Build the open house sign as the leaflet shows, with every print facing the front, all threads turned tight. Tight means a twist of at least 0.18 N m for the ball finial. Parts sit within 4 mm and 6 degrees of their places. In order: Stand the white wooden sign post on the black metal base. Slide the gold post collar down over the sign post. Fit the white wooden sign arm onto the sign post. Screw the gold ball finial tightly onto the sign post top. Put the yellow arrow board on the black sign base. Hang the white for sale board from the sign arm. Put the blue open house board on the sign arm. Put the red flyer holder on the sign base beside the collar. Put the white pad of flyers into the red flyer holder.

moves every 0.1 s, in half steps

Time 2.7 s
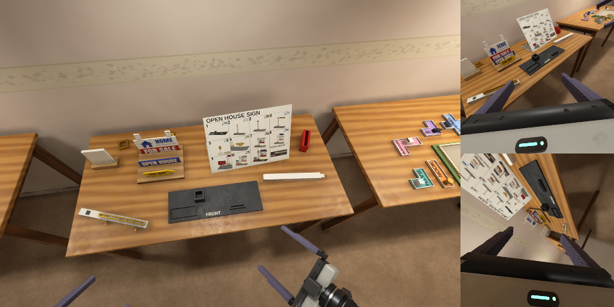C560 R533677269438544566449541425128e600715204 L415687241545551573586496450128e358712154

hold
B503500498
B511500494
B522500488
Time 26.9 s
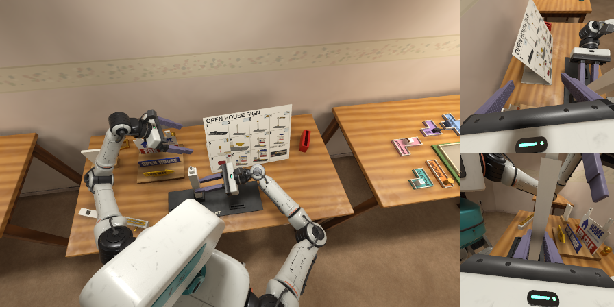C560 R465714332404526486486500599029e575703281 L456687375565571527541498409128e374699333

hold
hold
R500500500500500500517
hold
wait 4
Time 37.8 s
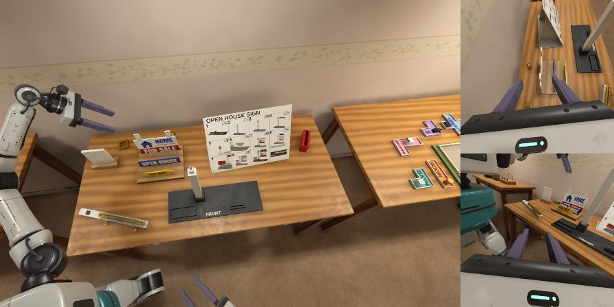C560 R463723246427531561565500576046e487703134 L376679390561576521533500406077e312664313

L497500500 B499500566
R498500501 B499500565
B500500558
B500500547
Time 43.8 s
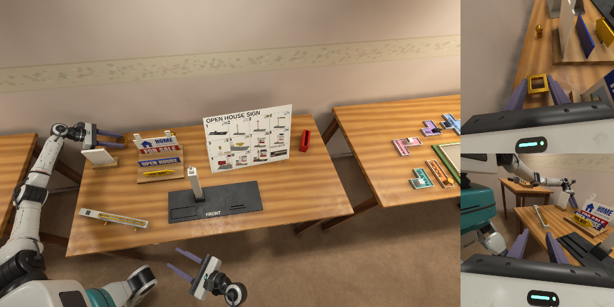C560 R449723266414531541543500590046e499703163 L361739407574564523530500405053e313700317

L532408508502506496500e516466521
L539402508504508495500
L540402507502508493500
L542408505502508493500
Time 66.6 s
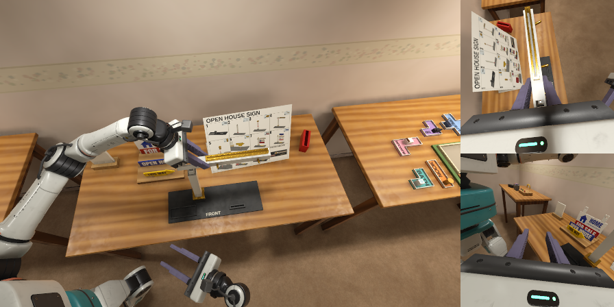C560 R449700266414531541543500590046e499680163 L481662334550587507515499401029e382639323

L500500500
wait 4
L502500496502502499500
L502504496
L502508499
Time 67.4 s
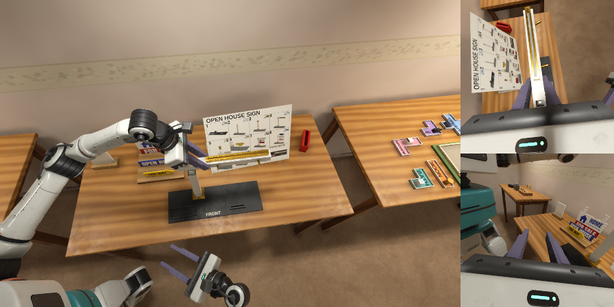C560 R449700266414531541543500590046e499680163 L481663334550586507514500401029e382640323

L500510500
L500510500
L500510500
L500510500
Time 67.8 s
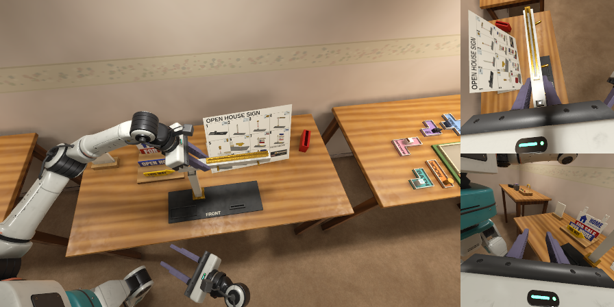C560 R449700266414531541543500590046e499680163 L481665334550586507514500401029e381641324

L500510500
L500508500
L500508500
L500510500
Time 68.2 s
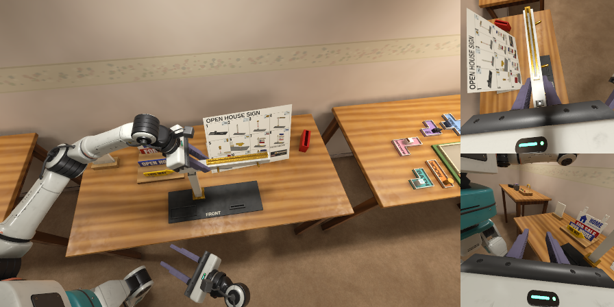C560 R449700266414531541543500590046e499680163 L481668334550586507514500401029e381642324

L500510500
L500510500
L500510500
L500510500
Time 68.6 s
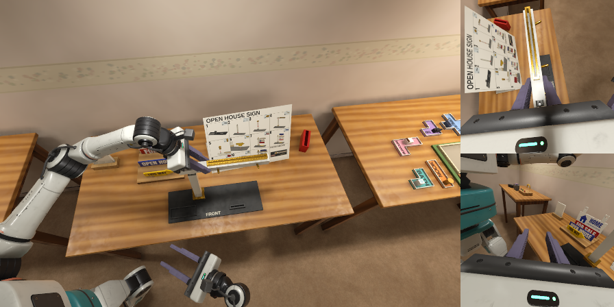C560 R449700266414531541543500590046e499680163 L481670334550586507514500401029e380644325

L500510500
L500508500
L500508500
L502508499
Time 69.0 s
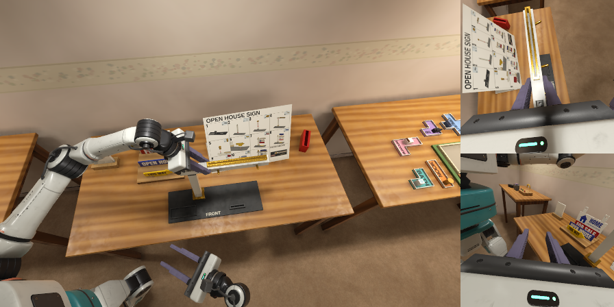C560 R449700266414531541543500590046e499680163 L481672334550586507514500401029e380645325

L502510499
L499510498
L499508498
hold
hold
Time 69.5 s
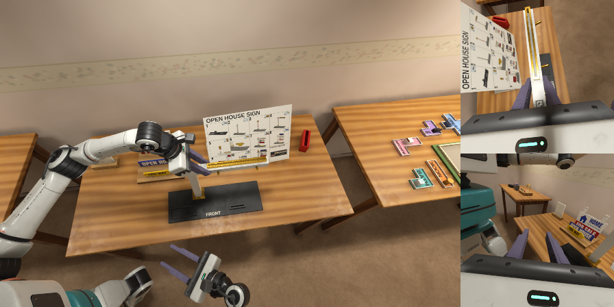C560 R449700266414531541543500590046e499680163 L481674334550587507514500401029e379646325

hold
L501502502500500500517
hold
hold
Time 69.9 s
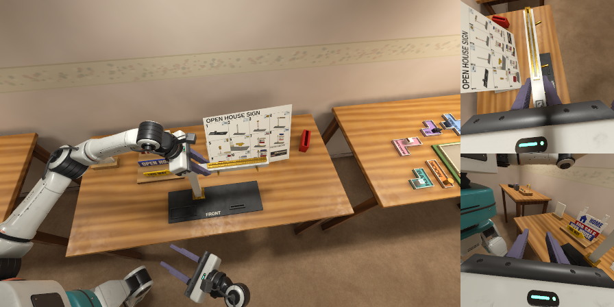C560 R449700266414531541543500590046e499680163 L482674334549587507514500401041e380646325

hold
hold
hold
L500486500
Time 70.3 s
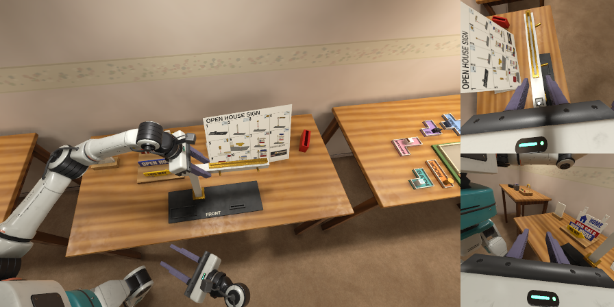C560 R449700266414531541543500590046e499680163 L481674334549587507514500401046e379646325

L500470500
L499452498
L499438498
L498430501
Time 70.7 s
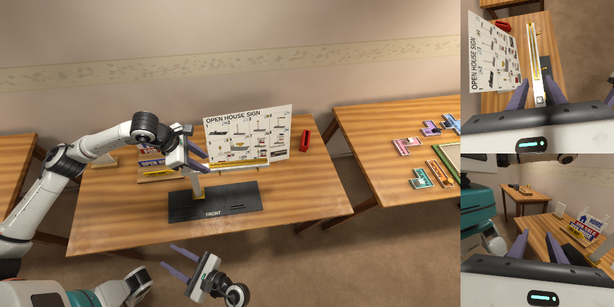C560 R449700266414531541543500590046e499680163 L481663334550587507514500401046e381641324

L497426502
L492434503500504500500
L488444504500508500500
L489460506
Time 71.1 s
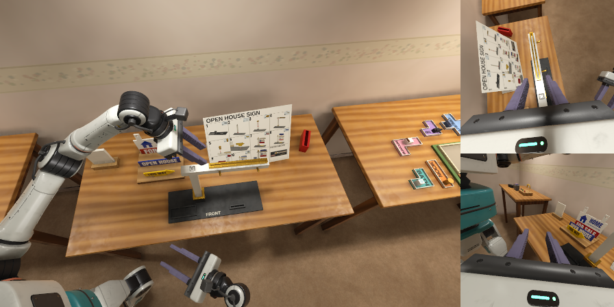C560 R449700266414531541543500590046e499680163 L479649335550587505511500401046e384633320

L494474505500504503500
L497490502
L498498501500500500500
hold
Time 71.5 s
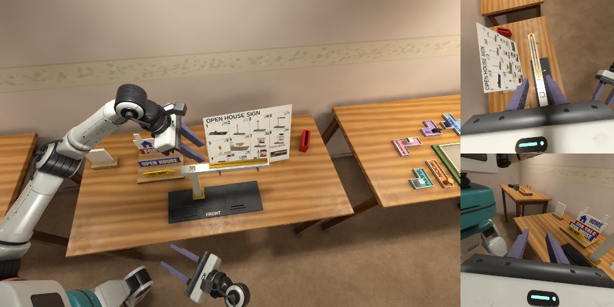C560 R449700266414531541543500590046e499680163 L479647335549587504509499400046e385631319

hold
B500500499
B500500492
B500500479
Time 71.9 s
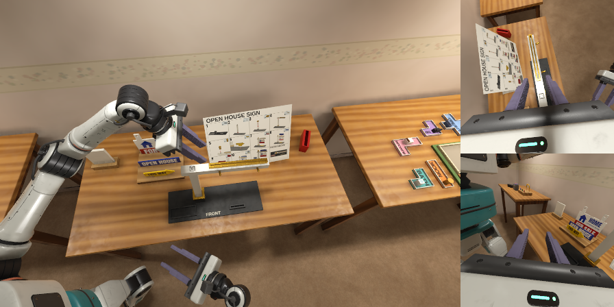C560 R450700265415531543545500589046e499680162 L481647334549587503508499400046e386631319

R502500499 L503500498 B500500463
B500500450
B500500440
R500500497 L502498499 B500500433
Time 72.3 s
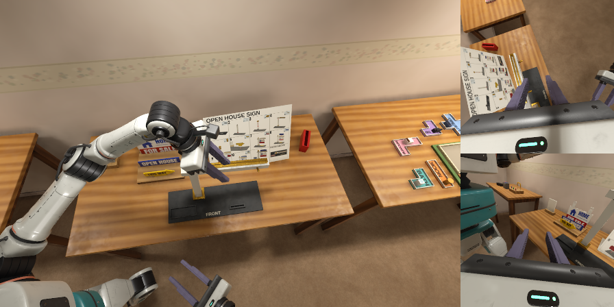C560 R461700250425531558561500579046e490680139 L504647312549587494489499401046e409631315

B500500429
L500500497 B500500429
B500500433
B500500440
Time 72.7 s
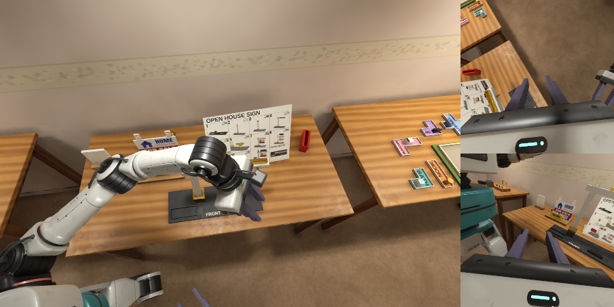C560 R469700234436531571574500567046e479680122 L523647287547587486471499404046e428631309

B500500450
B500500462
R500500503 L500500503 B500500476
L498500504 B501500491
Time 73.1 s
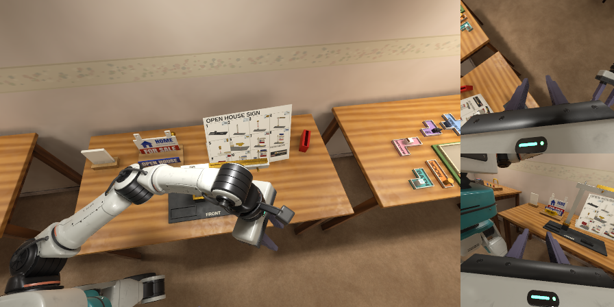C560 R472700225444531577581500559046e469680111 L531647272545587481462500408046e441631302

R500500503 L499500506 B506500501
B516500504
B528500505
B538500507
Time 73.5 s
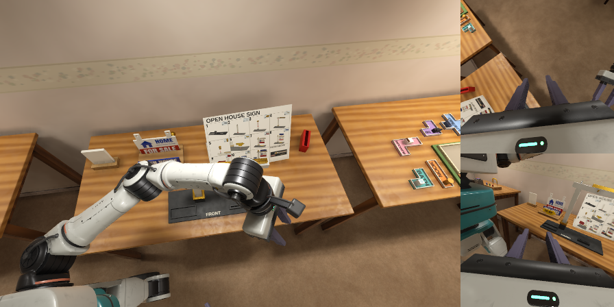C560 R480700228443531576580500560046e476680113 L538647276546587481463500407046e446631304

B547500509
B554501510
B560501511
B564501511
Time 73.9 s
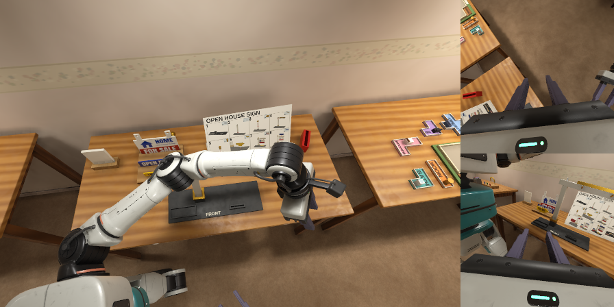C560 R503700236440531574578500563046e501680120 L560647286546587483466500406046e465631311

L500500500 B566500512
B566501512
B564501512
B560501511
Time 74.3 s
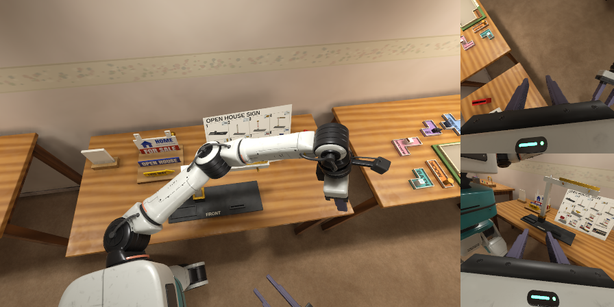C560 R530700247438531572575500566046e532680131 L585647298547587484469499405046e489631320

B555500511
B548500509
B540500507
B530500506
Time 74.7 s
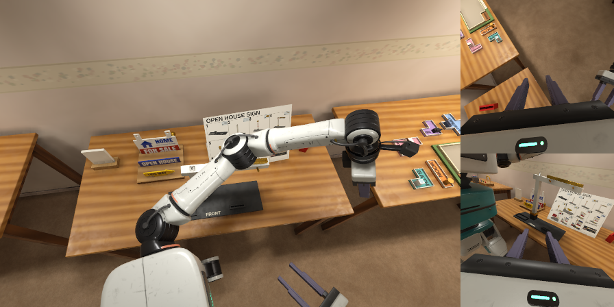C560 R548700254436531570574500568046e555680139 L602647308547587486472499404046e507631327

B520500504
B509500502
B501500507
B499500521
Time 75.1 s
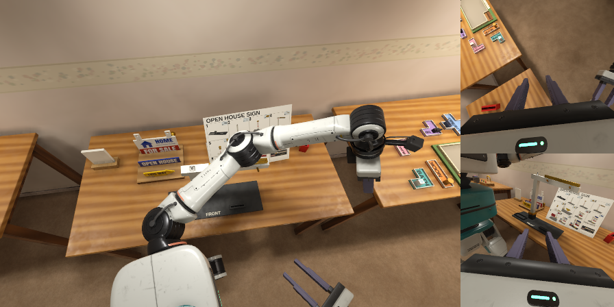C560 R550700257434531569572500569046e561680142 L603647311547587487474500404046e511631329

L497500502 B499500539
R500500503 L499502506 B500500553
R498500504 B501500562
L498498501 B501500566
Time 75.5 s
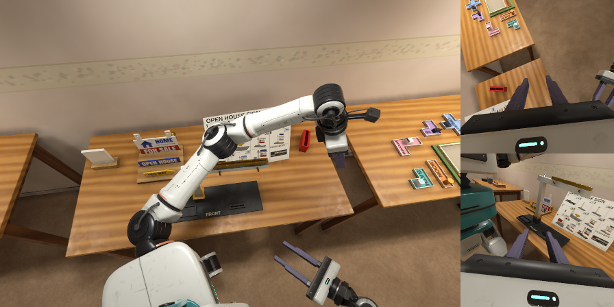C560 R543700272424531557560500580046e571680158 L586647334549587495490500400046e493631335

B500500565
B500500558
B500500546
B500500531
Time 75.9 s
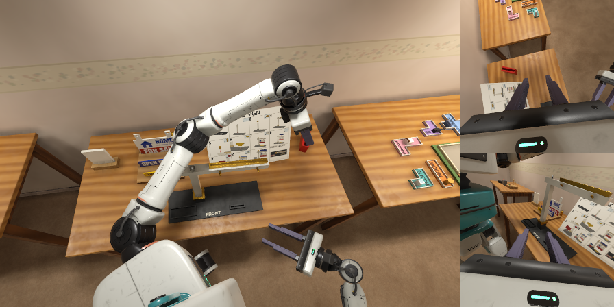C560 R533700284416531544546500589046e580680178 L565647353549587502506499400046e472631339

B500500513
R503500498 L503500498
hold
L502500499
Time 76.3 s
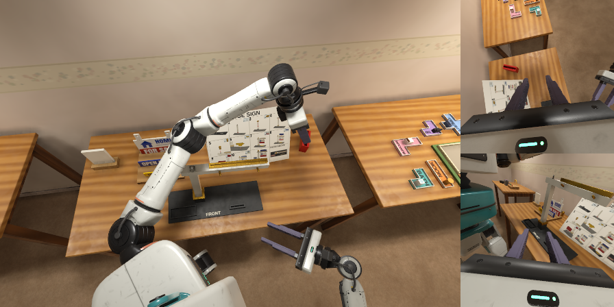C560 R533700285415531543545500589046e581680181 L564647353549587503507499400046e470631339

hold
hold
hold
L493504513500492500512
L483508531498484501500
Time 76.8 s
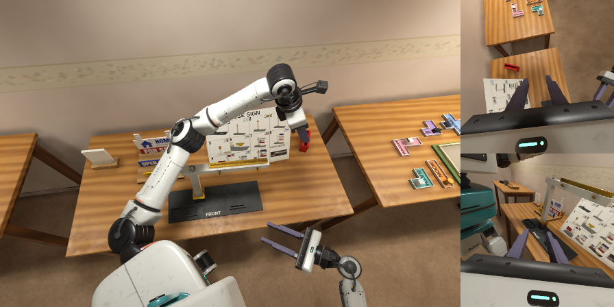C560 R533700285415531543545500589046e581680181 L563648355549587505511500401046e469631340

L471512550496474501500
L462514565496464501500
L450518582496454501500
L440522592494446502500
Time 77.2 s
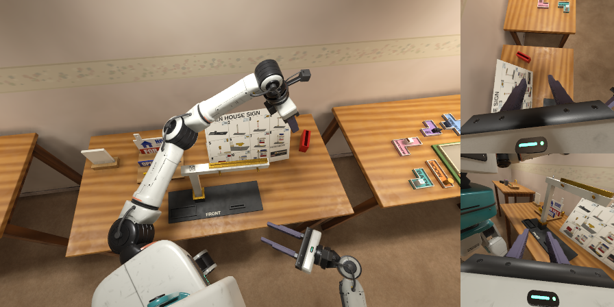C560 R533700285415531543545500589046e581680181 L552652373544588518545495411058e461633344

L435526599494442502500
L430526599494440502500
L426526597493440501500
L425526593493440501500
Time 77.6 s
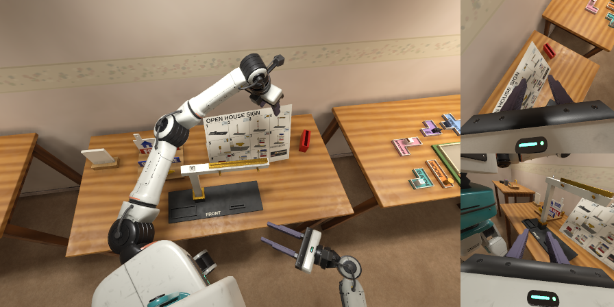C560 R533700285415531543545500589046e581680181 L538657392534589529576492436058e456634346

L422526588493440501500
L421526584492440499500
L417526579493440498500
L413528574493440498500
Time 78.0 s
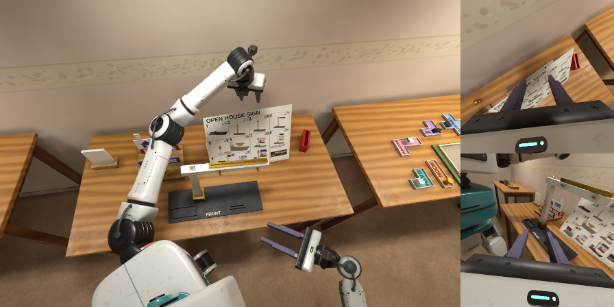C560 R533700285415531543545500589046e581680181 L520663410520591536596488476058e452636348

L410528570492440496500
L406526562491442495500
L404528552491442495500
L400528544491442495500
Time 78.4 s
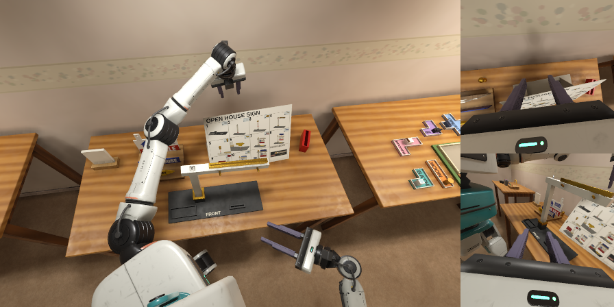C560 R533700285415531543545500589046e581680181 L499669422508593535596484521058e447637349

L400532537491442492500
L402536530491442492500
L406540522491444495500
L409542517491444495500
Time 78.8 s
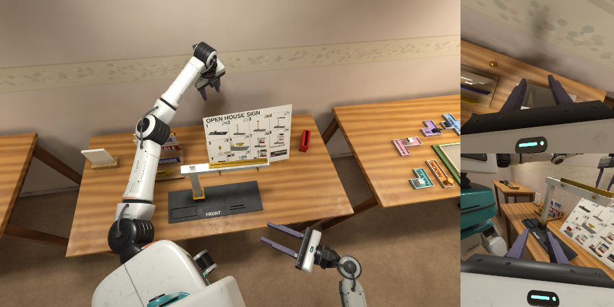C560 R533700285415531543545500589046e581680181 L478677428499595530577481561058e440640351

L413546512492442496500
L415548505492440496500
L419554500491442495500
L422556494491442495500
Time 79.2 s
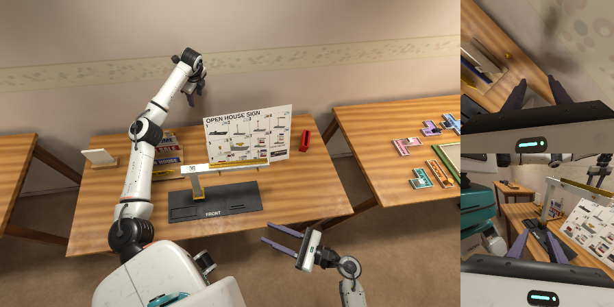C560 R533700285415531543545500589046e581680181 L460688429492597521542484589058e432645352

L424558490491442495500
L429560487491442492500
L433564481491442492500
L434566480491442492500
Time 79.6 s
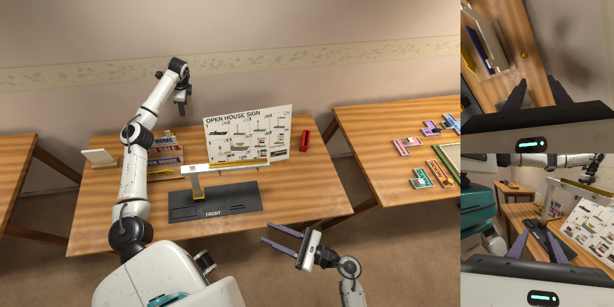C560 R533700285415531543545500589046e581680181 L444702426490599511499489599058e423651351

L436568479490440490500
L437570481491440489500
L440570481494444489500
L444570483496448488500
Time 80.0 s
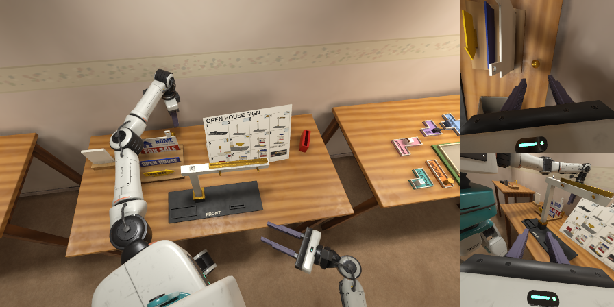C560 R533700285415531543545500589046e581680181 L431717421495600502456496590058e413656349

L453566485497456490500
L464564490497466492500
L481558495499480496500
L493552498
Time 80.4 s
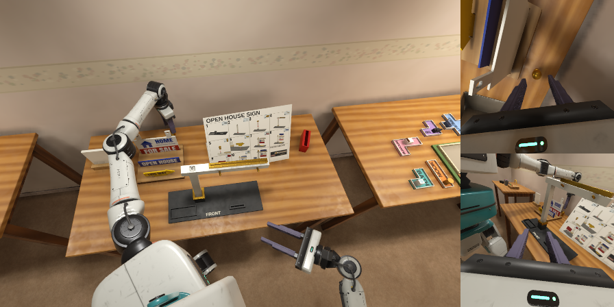C560 R533700285415531543545500589046e581680181 L424731420500600500437500578058e406660347

L499542498
L500530500
L500516500
hold
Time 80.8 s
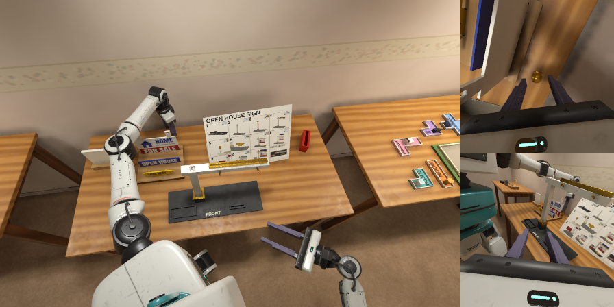C560 R533700285415531543545500589046e581680181 L424736419500600500438500578058e406662347

L500500500
hold
L500502500
L500510500
L500520500
L500532500
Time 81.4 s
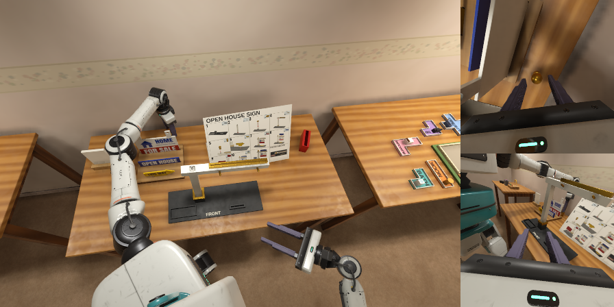C560 R533700285415531543545500589046e581680181 L424739419500600500438500578058e406662347

L501540502
L500542500
L500536500
L498526501
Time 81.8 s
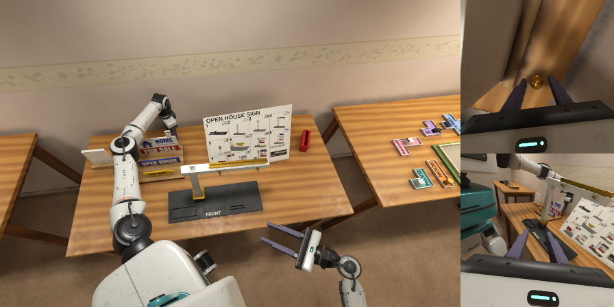C560 R533700285415531543545500589046e581680181 L424747419500600500438500578058e409665347

L501518502
hold
L500502500
hold
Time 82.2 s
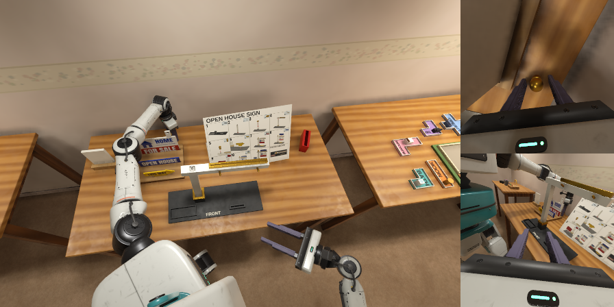C560 R533700285415531543545500589046e581680181 L424749420500600500438500578058e410666347

hold
L500500500498500501460
L500500500498500501460
L500500500500500500460
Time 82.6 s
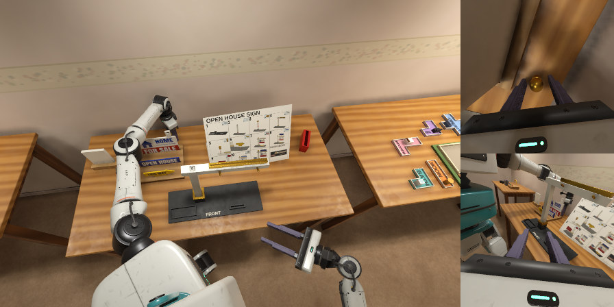C560 R533700285415531543545500589046e581680181 L424749420500600500438500578055e411667348

L500500500500500500460
L500500500500500500466
hold
L500498500
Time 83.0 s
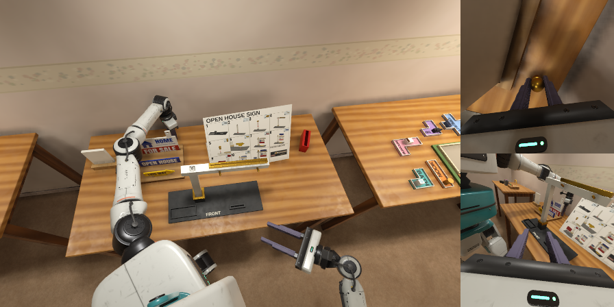C560 R533700285415531543545500589046e581680181 L424749419500600500438500578032e410667347

L500490500
L500480500
L500466500
L499452498
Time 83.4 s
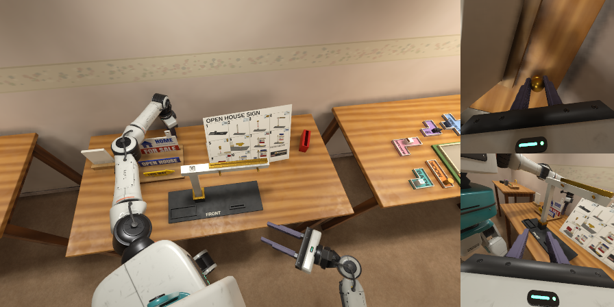C560 R533700285415531543545500589046e581680181 L424745420500600500438500578032e409665347

L495446496503500498500
L491446495505502496500
L488454491505502496500
L488466491505502496500
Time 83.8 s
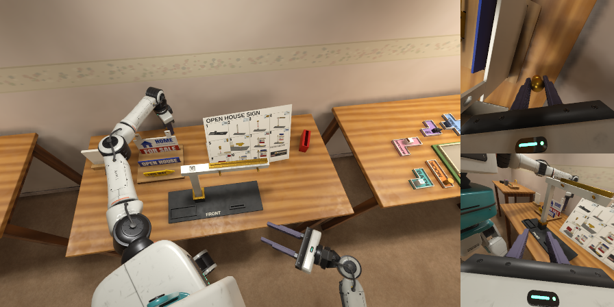C560 R533700285415531543545500589046e581680181 L422734418501600503438499579032e401660344

L494482495
hold
hold
hold
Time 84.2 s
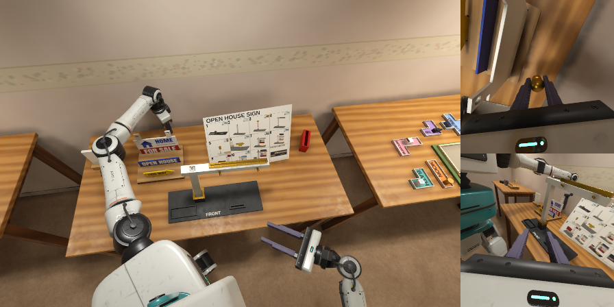C560 R533700285415531543545500589046e581680181 L422732418503600504439498579032e398659343

L492488493503500498500
L483474485505502496500
L473456475508502494500
L470444468511504491500
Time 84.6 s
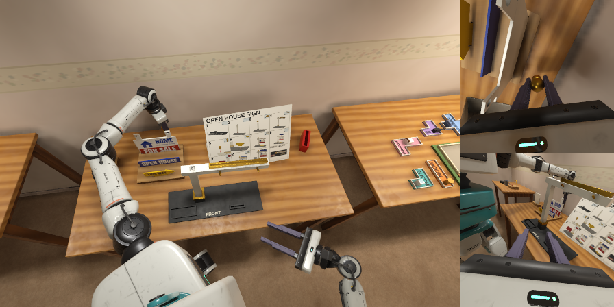C560 R533700285415531543545500589046e581680181 L418727415505600508439497580032e390655339

L461428457514506489500e416458431
L456416446516508488500
L456408440515508486500
L459404438513510487500
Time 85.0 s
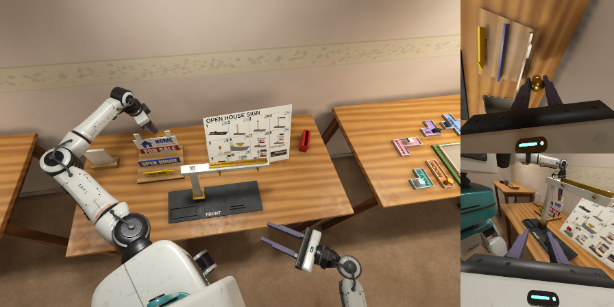C560 R533700285415531543545500589046e581680181 L409709404514597520443492582032e373645321

L465400436513514487500e446486410
L469400433513516490500e456496417
L477400432511518491500e468498429
L489398427508520491500e478496442
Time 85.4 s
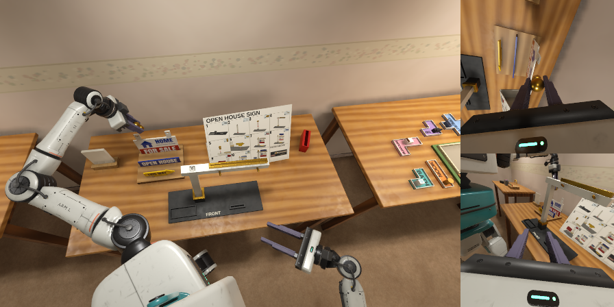C560 R533700285415531543545500589046e581680181 L403688389523593527452487586032e363643302

L503398425505524494500e486492455
L516402422503526498500e492490471
L538410422500530503500
L557420423495534506500
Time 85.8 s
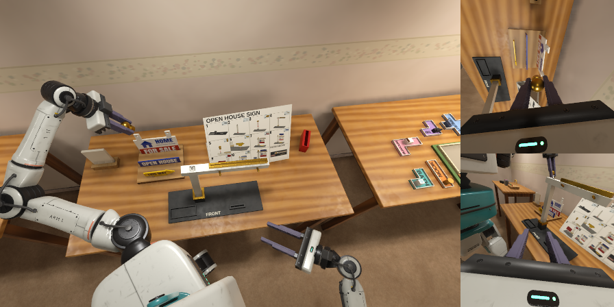C560 R533700285415531543545500589046e581680181 L406667372530592525468484594032e361641294

L577434430493536513500e520442520
L591446437492536519500e532418521
L600456440492538522500e542414531
L606462444492538522500e549422540
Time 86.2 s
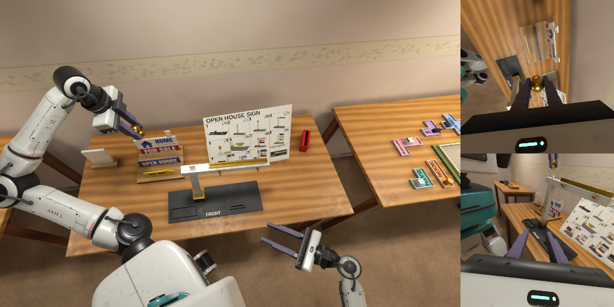C560 R533700285415531543545500589046e581680181 L425655358521597513496487599032e367625299

L605468446493536521500e562412531
L604470445496534521500e571412523
L606474444497532520500e576426533
L600482446495530516500e577438534
